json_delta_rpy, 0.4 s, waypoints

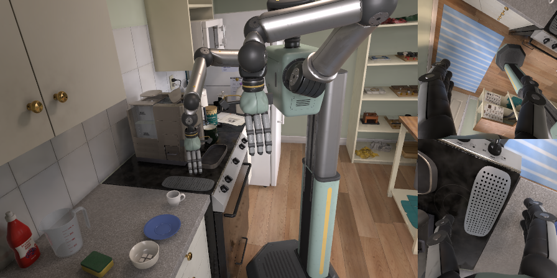R 514 -7 122, 1 1 -100, -4 100 1, 126, tips 0 -74 145, 23 73 147, 0 73 146, -23 73 146. L 317 465 441, 0 0 -100, 0 -100 0, 126, tips 0 76 145, 23 -74 147, 0 -74 147, -23 -74 147. Base. Camera 478 1218 790, -3 -91 -41, -99 7 -9

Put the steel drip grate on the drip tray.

{"right": {"position": {"x": 0.1, "y": 0.1, "z": 0.6}, "rotation": {"roll": 0.0, "pitch": 0.1, "yaw": 0.0}, "thumb": {"thumb_x": 0.0, "thumb_y": -0.5, "thumb_z": -0.1}, "index": {"index_x": 0.0, "index_y": 0.6, "index_z": -0.9}, "middle": {"middle_x": 0.0, "middle_y": 0.1, "middle_z": 0.1}, "ring": {"ring_x": 0.0, "ring_y": -0.2, "ring_z": -0.2}}, "left": {"position": {"x": 0.4, "y": 0.1, "z": 0.7}, "rotation": {"roll": 0.0, "pitch": 0.1, "yaw": 0.0}}, "base": {"forward": 31.5, "left": 61.4, "turn_left": -7.9}}
